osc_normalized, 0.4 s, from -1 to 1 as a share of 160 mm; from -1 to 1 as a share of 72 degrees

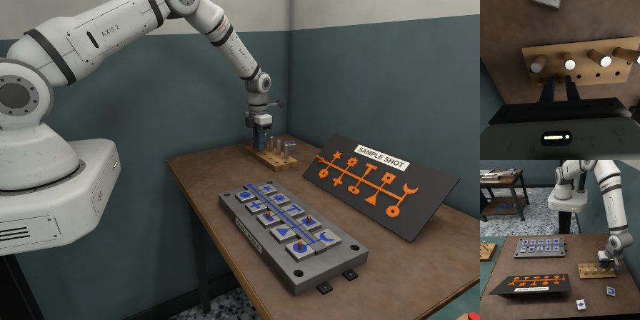R 610 347 45, 0 0 -100, 24 -97 0, 21. Base. Camera 352 -566 400, 18 90 -40, 98 -22 -4

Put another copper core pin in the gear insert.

[0.001, 0.000, -0.004, 0.000, 0.000, 0.000, 0.99, 0.000, 0.000, 0.000]
